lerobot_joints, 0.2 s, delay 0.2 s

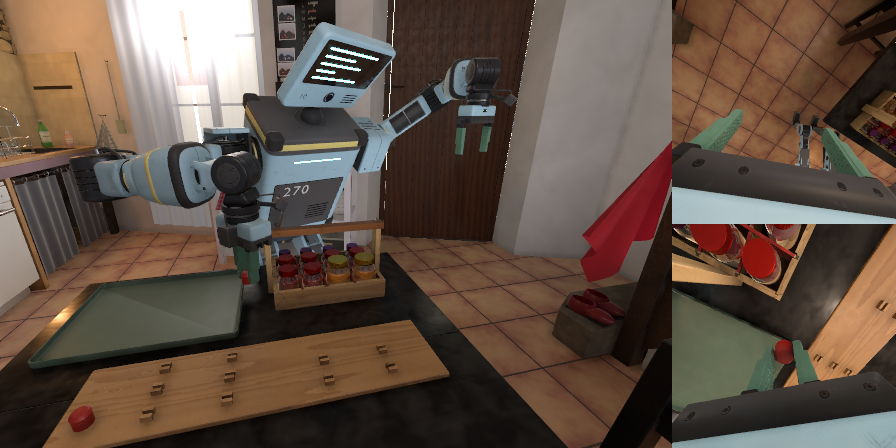R joints 122 66 -86 115 -88 94 -61, 464 -336 871, -1 -1 -100, 94 34 -1, 25. L joints 6 127 44 98 124 -96 32, 465 367 1080, 0 0 -100, 0 -100 0, 110. Torso joints 324. Base. Camera 1021 -483 1172, -79 51 -33, 55 84 -1
{"right_j1.pos": 122.4, "right_j2.pos": 66.0, "right_j3.pos": -85.9, "right_j4.pos": 114.5, "right_j5.pos": -88.3, "right_j6.pos": 94.3, "right_j7.pos": -61.0, "right_grip.pos": 23, "left_j1.pos": 6.1, "left_j2.pos": 126.8, "left_j3.pos": 43.9, "left_j4.pos": 98.1, "left_j5.pos": 123.9, "left_j6.pos": -95.7, "left_j7.pos": 31.8, "left_grip.pos": 100, "t1.pos": 324.3, "forward.pos": 0.0, "left.pos": 0.0, "turn_left.pos": 0.0}

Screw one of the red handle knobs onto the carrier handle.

{"right_j1.pos": 126.0, "right_j2.pos": 50.6, "right_j3.pos": -84.7, "right_j4.pos": 116.5, "right_j5.pos": -83.9, "right_j6.pos": 96.5, "right_j7.pos": -72.0, "right_grip.pos": 0, "left_j1.pos": 6.0, "left_j2.pos": 126.7, "left_j3.pos": 43.8, "left_j4.pos": 98.2, "left_j5.pos": 123.8, "left_j6.pos": -95.5, "left_j7.pos": 31.8, "left_grip.pos": 100, "t1.pos": 325.6, "forward.pos": 0.0, "left.pos": 0.0, "turn_left.pos": 0.0}
